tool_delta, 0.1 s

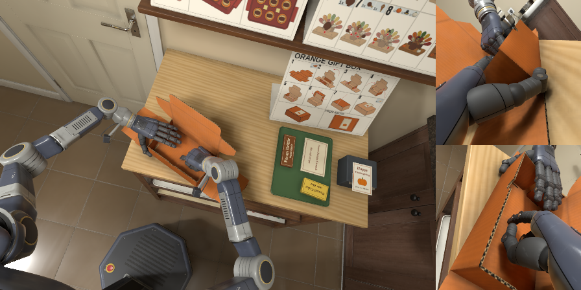R 5 954 270, 6 100 7, -77 0 63, 0, tips 33 78 94, 28 111 122, 5 40 64, -10 38 58, -22 37 54. L -136 970 374, 52 85 -9, -77 51 38, 80, tips 86 -54 89, 26 -143 96, 4 -153 102, -17 -144 98, -40 -121 88. Base. Camera 1876, 9 93 35, 100 -9 0

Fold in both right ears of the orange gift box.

R501499508504500499500t501500500i501492503m500500500r500500501l500500500 L498506509499499500497t496497501i500500501m500500500r500500500l500497496 B500500500
